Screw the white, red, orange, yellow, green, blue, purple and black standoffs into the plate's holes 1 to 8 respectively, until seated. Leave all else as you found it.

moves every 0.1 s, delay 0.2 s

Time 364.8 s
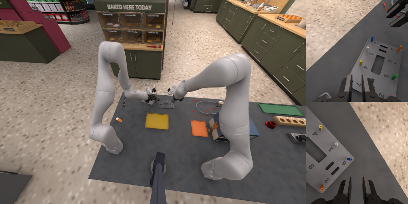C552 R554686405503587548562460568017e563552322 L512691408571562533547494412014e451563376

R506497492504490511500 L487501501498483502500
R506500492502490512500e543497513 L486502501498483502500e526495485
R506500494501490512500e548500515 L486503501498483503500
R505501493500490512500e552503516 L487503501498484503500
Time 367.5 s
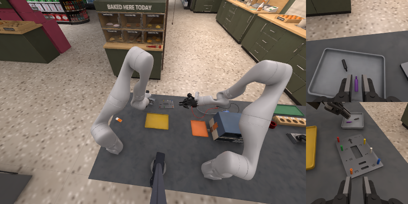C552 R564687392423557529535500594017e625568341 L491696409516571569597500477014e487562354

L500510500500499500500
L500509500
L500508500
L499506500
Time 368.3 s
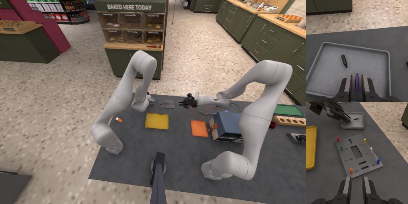C552 R564687392423557529535500594017e625567341 L490702409515571569598500478014e491567358

hold
L500500500500500500500
hold
hold
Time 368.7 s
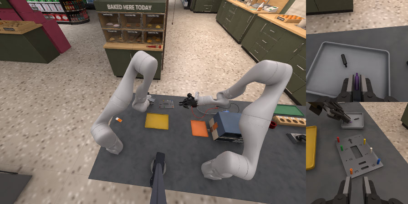C552 R564687392423557529535500594017e625567341 L490702409514571569598501479005e492567357

hold
L500497500
L500493500500500500509
L502487501499498498500
L502484501497495496500
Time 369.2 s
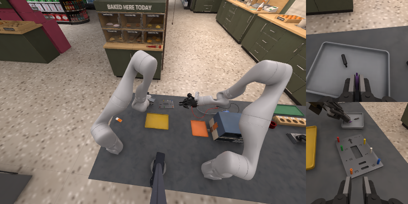C552 R564687392423557529535500594017e625567341 L490701409515571569598500479005e491567357

L504485502493490493500
L506488502490486489500
L508489502488483487500
L508490502487480485500
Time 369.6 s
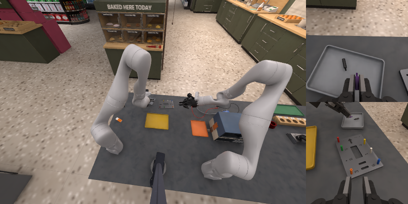C552 R564687392423557529535500594017e625568341 L492695410514574566599491490006e485558352

L510490502486479484500
L510492502485480484500
L510492503483480482500
R500500500500500500517 L511493503481480480500
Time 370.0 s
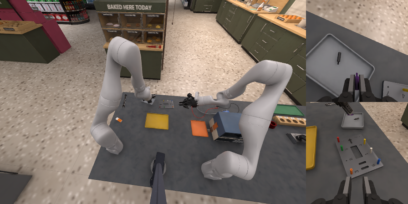C552 R564687392423557529535500594017e625568341 L495691410514583554592469524006e474550347

R495499502500501500500 L512494503480481479500
R490499504500503501500 L512496502479482479500
R482499507501505501500 L512498502478484479500
R477501510501507500500 L513500502477485478500
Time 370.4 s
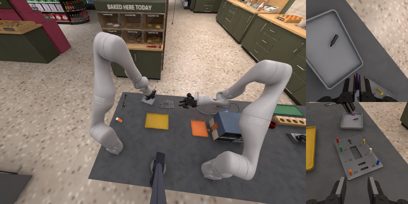C552 R563687393423557530537500593034e624567341 L500688411526590535567457560006e461547351

R473502510500508501500 L514503502475485477500
R474504511501508501500 L515506502473485477500
R476507510501507501500 L515511502472486478500
R477509509501507501500 L515515502473487481500e473542545
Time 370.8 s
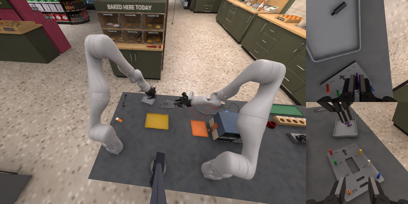C552 R553687397426556538546500589034e620568343 L507688412549586512536467587006e444552364

R479511508501507501500 L512518501478490486500
R479512507501506501500 L508520500485493492500
R485509507501505501500 L504517500492496496500
R490507504500504501500 L501512499
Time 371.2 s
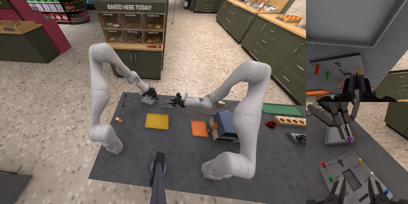C552 R542692401430554547555500583034e612573350 L513695413569572493513497599006e433571384

L499506501
R498502500
hold
R500500500
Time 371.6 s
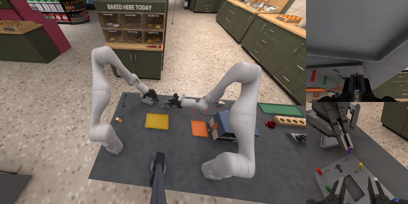C552 R539694402431553549558501581034e609575352 L514698413570571493512499599006e432574387

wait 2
R500499500
hold
R500499500
hold
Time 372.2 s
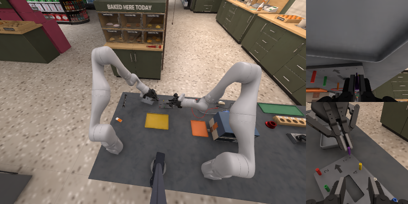C552 R539694403431553549558500581034e609575352 L513698413570571493512499599006e433574387

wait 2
L501501499500500500490
L501503499
L501503499
L500502500
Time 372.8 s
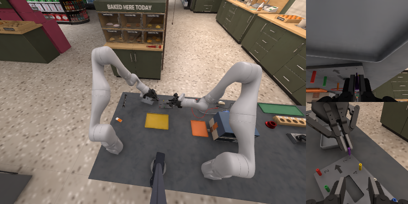C552 R539694403431553549558500581034e609575351 L514698413570571493512499599006e433574387

L500502500
L500503500
L500504500
L500504500
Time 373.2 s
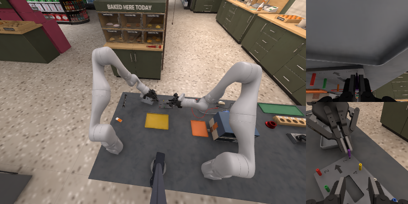C552 R539694403431553549558500581034e609575351 L514699412570571493512499599005e433575387

hold
hold
L500501500500500500510
L500501500500500500508
hold
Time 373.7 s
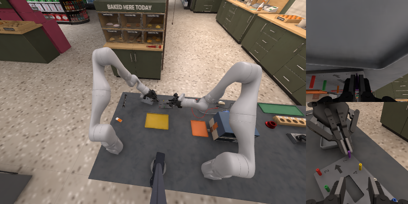C552 R539694403431553549558500581034e609575351 L514700412570571493512499599005e432576388

hold
R499501500 L500499500500501502500
R498504500 L500499500500503505500
R497508500501499500500 L502499501501506510500
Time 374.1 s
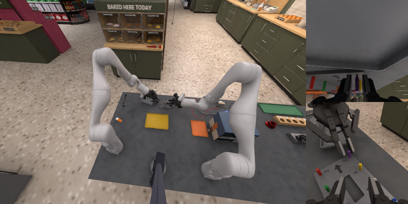C552 R539694403431553549558500581034e609575351 L514701412571571493512499599016e432576388

R497512501 L502500500502509515500
R498514501 L503498500504512518500
R499514500 L502499500506514520500
R501511500 L503499500507514521500
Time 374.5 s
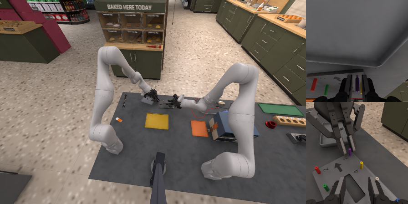C552 R538697403430553549557500582034e608578354 L514701412559580488520500598014e445571384

R501509498 L503500500508514521500
R500507498 L503500500510515521500
R501509497 L503500499511515521500
R501511497 L503500499510513518500
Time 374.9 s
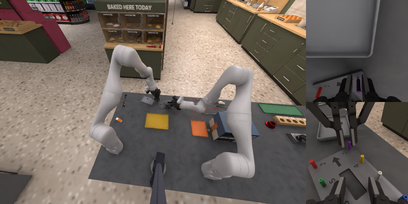C552 R538701403430552549557499582034e608583357 L515700413530594487540499592014e469567374

R501512497 L502500500508510514500
L501501500506506509486
L501500499503503504500
hold
